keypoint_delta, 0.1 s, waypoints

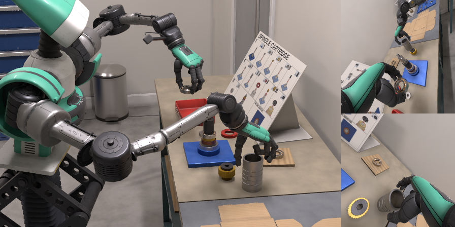R 216 782 1415, 0 100 0, 96 0 28, 74, tips 15 2 124, 23 92 126, 6 92 126, -10 40 66, -21 40 59. L 40 679 1720, 1 100 -1, -75 1 67, 39, tips 15 -19 124, 25 -73 126, 6 -72 125, -10 -42 56, -22 -42 51. Camera 875, -1 41 91, 100 2 0

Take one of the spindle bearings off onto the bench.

R500500500496500498504500501t500500500i501500500m500500500r500501500l500500500 L486538527511500494486500509t502480496i498511498m500508497r500500500l501500500
